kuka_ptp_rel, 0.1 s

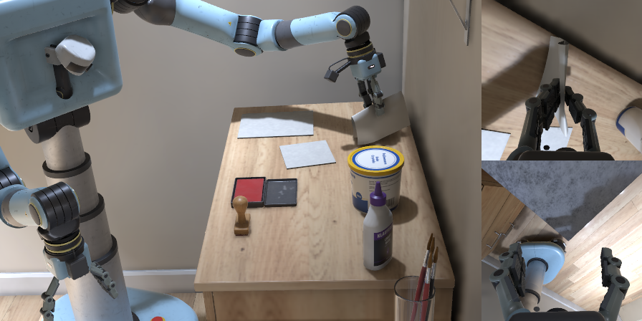R joints 30 0 87 0 -115 0, 513 -241 -14, -2 0 -100, 0 -100 0, 104. L joints 26 54 79 48 -89 60, 507 611 80, 28 9 -96, 90 -36 24, 2. Torso joints 422. Camera 1514 -591 807, -70 53 -47, 64 76 -9

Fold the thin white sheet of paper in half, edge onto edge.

L: PTP_REL {A1 -2.67, A2 1.37, A3 2.21, A4 0.51, A5 2.98, A6 5.20}
L: GRIP(0.0)
